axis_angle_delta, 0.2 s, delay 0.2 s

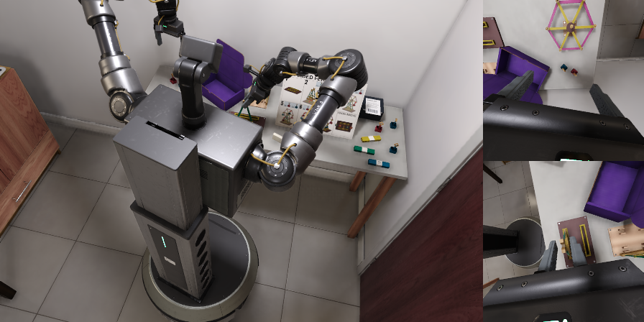R 456 32 163, -13 47 -87, 96 27 0, 25. L 488 403 270, 0 0 -100, 0 100 0, 110. Base. Camera -501 -404 1174, 54 25 -80, 47 -88 5

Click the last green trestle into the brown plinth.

right position: 0.0 -0.2 0.4; rotation: -0.41 0.91 0.11 0.1; gripper: 3.0
left position: -0.1 0.1 0.0
base: 0.0 0.0 0.0
